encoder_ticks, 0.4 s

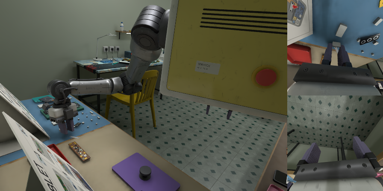R joints 81 18 -116 99 -104 64 -94, 448 -35 908, 0 0 -100, 0 -100 0, 94. L joints 43 23 130 115 -56 -99 -75, -30 540 881, -4 -20 -98, 98 -20 0, 19. Torso joints 445. Base. Camera -499 28 1310, 87 34 -37, 40 -91 9
2968,2248,732,3169,862,2773,982,94,2533,2305,3527,3360,1406,925,1197,19,445,0,0,2048

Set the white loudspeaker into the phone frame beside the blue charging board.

2969,2249,732,3171,862,2773,983,94,2590,2275,3389,3306,1207,923,1111,16,445,0,0,2048
